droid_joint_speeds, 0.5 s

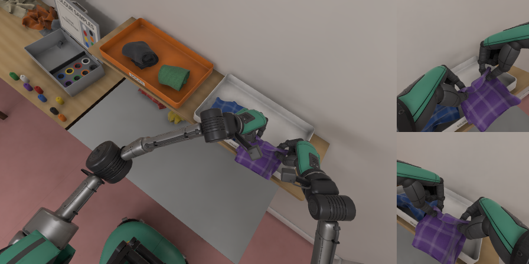R joints 93 37 -48 81 70 -73 32, 656 -129 416, 17 37 -91, 96 17 24, 0, tips 15 40 124, 17 55 125, 7 45 63, -10 43 56, -22 42 51. L joints 92 9 -45 72 49 -78 42, 653 -53 411, 14 -38 -92, -96 18 -22, 0, tips 14 -40 124, 16 -54 126, 6 -45 63, -10 -43 55, -22 -42 51. Torso joints 222. Base. Camera 322 3 978, 38 15 -91, 58 -81 11

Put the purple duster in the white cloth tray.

[0.01, -0.08, -0.02, -0.16, -0.01, 0.02, -0.09, 1.00, 0.000, 0.000, 0.000, 0.000, 0.000, 0.000, 0.000, 0.000, 0.000, 0.000, 0.000, 0.000, 0.000, 0.000, 0.000, 0.01, -0.05, 0.00, -0.16, 0.00, 0.07, -0.08, 1.00, 0.001, -0.002, -0.001, 0.000, 0.000, 0.000, 0.000, 0.000, 0.000, 0.000, 0.000, 0.000, 0.000, 0.000, 0.000, 0.000, 0.000, 0.000, 0.000]
